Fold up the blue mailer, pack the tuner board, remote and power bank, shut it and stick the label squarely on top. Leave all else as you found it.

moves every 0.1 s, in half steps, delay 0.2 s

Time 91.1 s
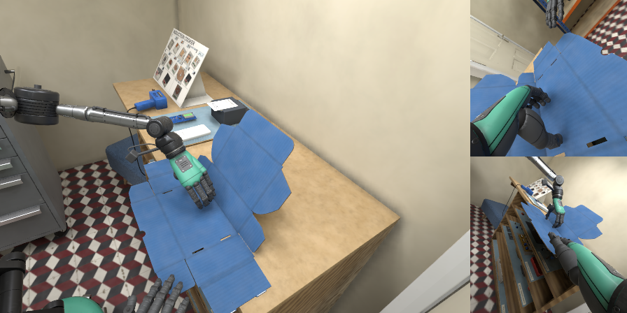C538 R464644288509593536521463591028t556604574i527641600m504653602r483645597l460622585e383616212 L479638373523596515441502580070t515496624i521411625m504411626r488410622l472408608e373585397

R412544563506512499500e445464473 L500524503i500499500
R421548567507512501500e459474484 L500528503
R435552576506512499500e479492501 L499530504t501499501
R454552581504510501500e499508514
R486536564503506500500e515518520 Li501497501
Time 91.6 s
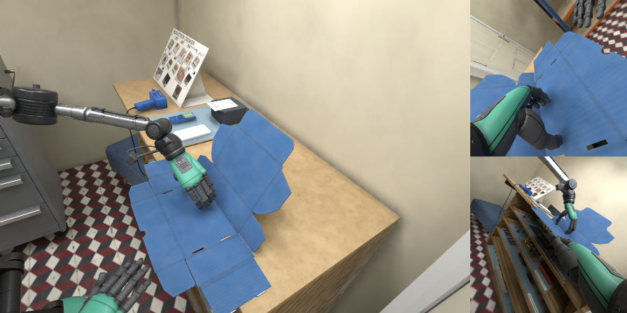C538 R442655304514591539530459586028t556604574i527641600m504653602r483645597l460622585e369610210 L479639372524596515440502580070t514497624i520412625m504411626r488410622l472408608e373584397

R518516541e525522520 Lt502498501
R535506524e537522512
R536504519e544518503 Lt502498500i501496500
R525502513e533512498
Rr499500500 Lt503498500
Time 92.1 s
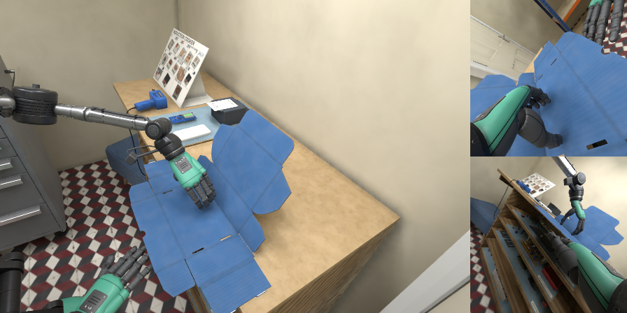C538 R443660314515591540532458585028t556604574i527641600m504653602r483644598l460622585e373614214 L478638372524596515440502580070t514496625i521412626m504411626r488410622l472408608e373584397

hold
Rr499501499 Li501496500
R504498501
R504482501499500502500r499502498 Li501496500
R503462500496500502500
R504450501492500504500r499502497e495502509 Lt503498501i501495499
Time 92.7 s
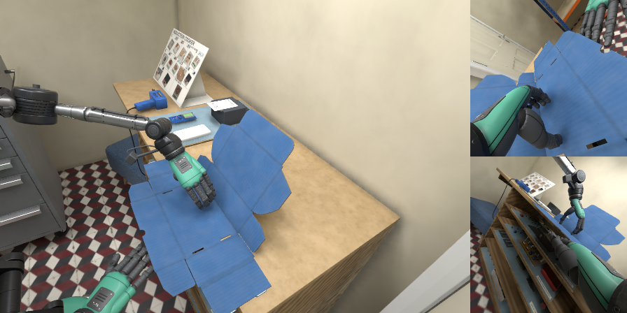C538 R445660315515591540532458585028t556604574i527641600m504653602r483644599l460622585e377615214 L478638372524596515441502580070t514496624i521412626m504411626r488410622l472408608e373584397

R506446502489500504500r499503497e509504505
R513446506489500504500r500504495l500501499 L500530503
R516448508490500502500 Lt504498501
R523450513493500502500r500505493
R527456517494498501500m500501499r500505494l500503497e546518517 L497530503497502500500t503498500
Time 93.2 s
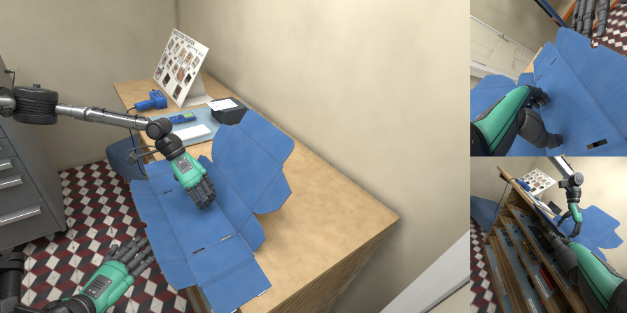C538 R446648315511594532534466588028t556604574i527641600m504653602r482643600l460621587e378617217 L479639372523596516440501580071t515496625i521410625m504411626r488410622l472408608e373584397

R535464521494498501500m500500499l499503496e566518511
R541470523496500499500e568516517 Lt504498500
R545478527494500501500r499506492e558518530 Li501500501
R547486531l500501500 Li502501501
R547498531496500502500r497506491l500499501
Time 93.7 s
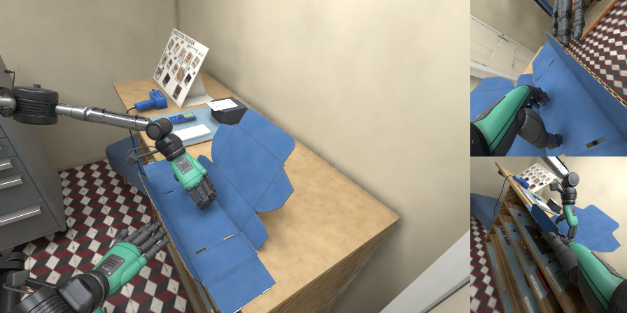C538 R453639319510596526534472590028t556604574i527641600m504653602r484641602l460624584e392622223 L479639372524596516440501580072t514496624i520408625m504411626r488410622l472408608e373584397

R547508528495500503500r497507490 Li502502501
R541512523r497508489l500499501
R533514519496500502500r496507489 Li502503500
R524518515494500501500r496506490 Lt505498501i502503500
R521518512r495506490 Li502504500
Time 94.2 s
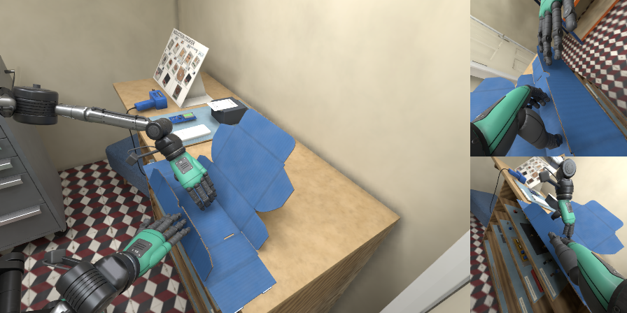C538 R462638324508597523534476591028t556604574i527641600m504653601r484644599l460623585e402624230 L479639372524596516440502580072t514496624i520408626m504411626r488410622l472408608e373584397

R514516509r495505491 Li502504500
R507508504m500499502r495505491 Li502504500
R489496494502500501500m500499502r496504491 Li502504500
R474486484503500500500r497504491 L495530506
R462486480504502501500m500501500r498503492
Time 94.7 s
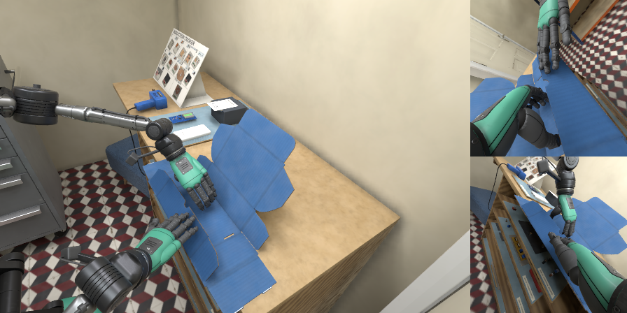C538 R466640326509597521534477591028t556604574i527641600m504653602r481649592l460623585e405624232 L479639372524596516440502580072t514496625i521409625m504411626r488410622l472408608e373584397

R461492478506502499500r499503492 Lt505496500i501505501
R466500482r500502494
R473504486503500500500r500501495e465494479
R479508488m500499501r501499500e470494483
R480510489502500501500r502494508e471492482 Lt506496501i501506501
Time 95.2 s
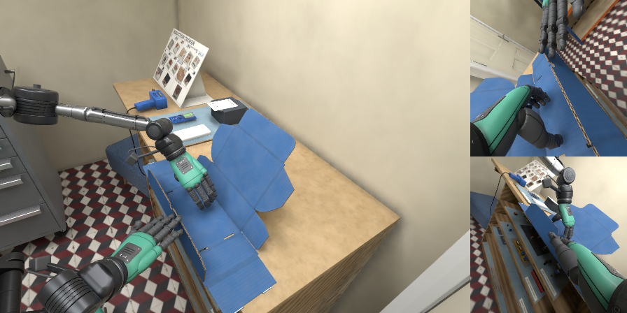C538 R456637321510596525534473590028t556604574i527641600m505653602r480653587l460623585e394622224 L479639372524596516440502580071t515496624i521409625m504411626r488410622l472408608e373584397

R482512490503500500500r502493511e475490480
R483508489m499500499r502492512e478490479 Li501507501
R497482482m499501498e497494485 Li501507500
R516452474m499502497e516496490
R529450474500506500500m499503496 Li501507500
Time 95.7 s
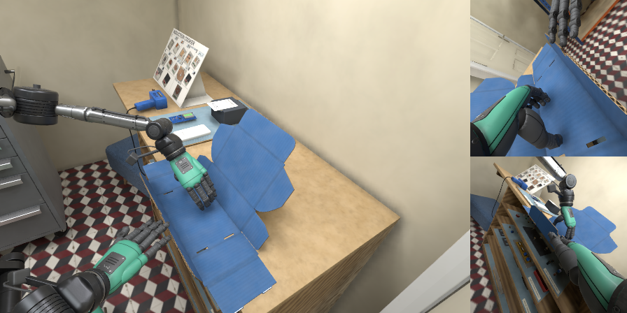C538 R451638317511595528534469589027t556604574i527642600m505651605r482648593l460623585e389620219 L479638372524596515441502580071t515496624i521409626m504411626r488410622l472408608e373584397

R532470480500512500500m500501499r500500499 Li501507500
R535490485503518500500r500501499
R540498486503522500500 Lt506495500i501507500
R538502485501522498500
R537502486503522497500
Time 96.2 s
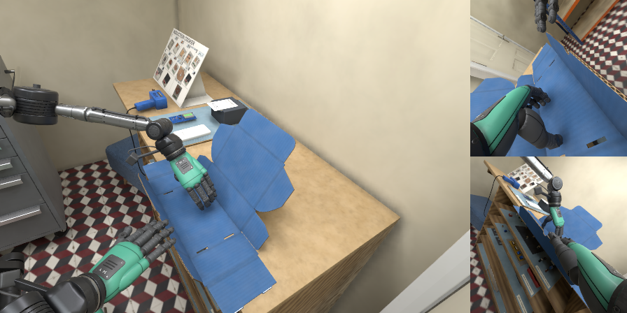C538 R458630311514595529542468585029t556604574i527642599m504654601r483644598l460623585e389620219 L479638372524596516441502580071t515497624i521411625m504411626r488410622l472408608e373584397

R537502486503522497500e492502504
R537502486503522497500e502500494
R538502485503522497500e501500498
R539502488504522498500e494502511 Lt507494501
R537502486503522500500e498502509 Li500507501
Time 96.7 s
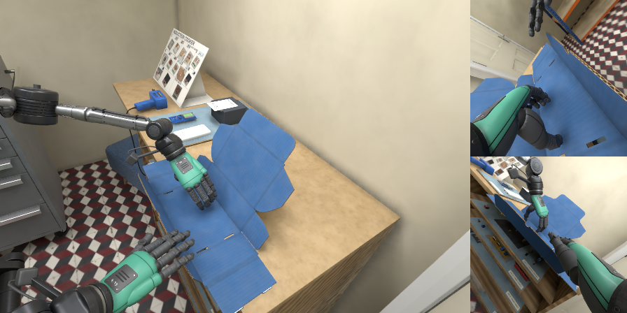C538 R467630307521594528556465576029t556604574i527642599m504654601r483645598l460623585e388621220 L479639372524596515441502581071t515496624i521410625m504411626r488410622l472408608e373584397

R534500490501520498500e506500499
R524502493501514498500e507500495
R511502499e501500498
Lt507494501
hold
